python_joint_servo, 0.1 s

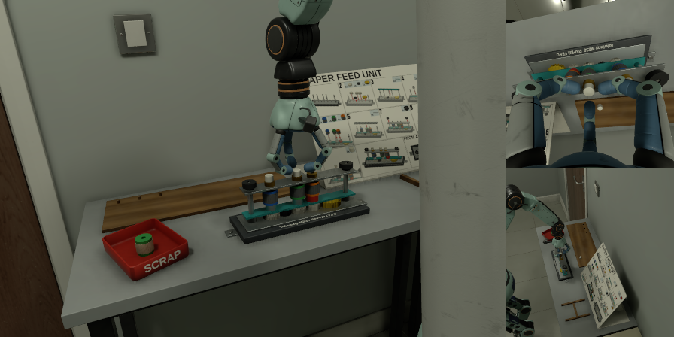R joints -9 21 118 -3 33 -39, 403 66 107, 0 0 -100, 64 76 0, 30, tips 0 -24 132, 19 11 132, -20 11 132. Torso joints 271. Base. Camera -199 371 357, 89 -31 -34, -36 -93 -7
arm.servo_j([-0.157, 0.359, 2.064, -0.046, 0.576, -0.676])
arm.gripper.move(0.030)
arm.move_thumb(0.000, -0.024, 0.132)
arm.move_index(0.019, 0.011, 0.132)
arm.move_middle(-0.020, 0.011, 0.132)
torso.move(0.271)
base.move(0.000, 0.000, 0.000)

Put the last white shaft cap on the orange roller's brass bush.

arm.servo_j([-0.157, 0.333, 2.028, -0.042, 0.638, -0.724])
arm.gripper.move(0.031)
arm.move_thumb(0.000, -0.023, 0.132)
arm.move_index(0.020, 0.011, 0.132)
arm.move_middle(-0.021, 0.012, 0.132)
